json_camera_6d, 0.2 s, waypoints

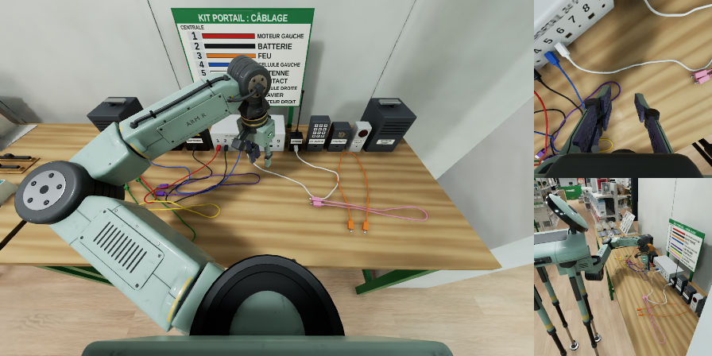R -19 -61 558, 7 55 83, 82 44 -37, 38. Base. Head 0 50. Camera 505, 0 -64 -77
{"arm": {"position": [-0.019, -0.061, 0.558], "rotation": [0.571, -0.705, 0.420, 0.818, 0.445, -0.365], "gripper": 0.038}, "base": [0.000, 0.000, 0.000], "head": [0.001, 0.878]}

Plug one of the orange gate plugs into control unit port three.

{"arm": {"position": [0.008, -0.048, 0.548], "rotation": [0.761, -0.568, 0.315, 0.642, 0.588, -0.491], "gripper": 0.038}, "base": [0.000, 0.000, 0.000], "head": [0.001, 0.878]}
